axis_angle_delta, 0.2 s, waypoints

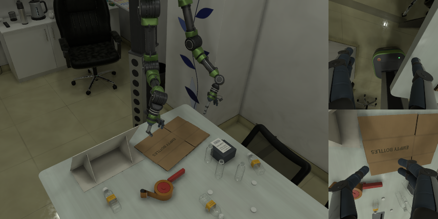R 346 -561 964, 4 18 -98, 19 96 19, 65, tips 0 -41 145, 12 41 147, -12 41 147. L 466 46 787, 0 0 -100, -19 -98 0, 126, tips 0 75 146, 12 -74 147, -12 -74 147. Base. Camera 1015 -1629 2131, -39 68 -62, 86 51 2

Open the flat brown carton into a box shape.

right position: -0.2 -0.9 -10.8; rotation: 0.93 -0.35 0.13 3.9; gripper: 6.5; thumb: 0.0 -0.1 0.0; index: 0.0 0.1 0.0; middle: 0.0 0.1 0.0
left position: -0.2 -0.4 -2.3; rotation: -0.07 -0.20 0.98 0.6; thumb: 0.0 0.0 0.0; index: 0.0 0.1 0.0; middle: 0.0 0.0 0.0
base: 0.0 0.0 0.1
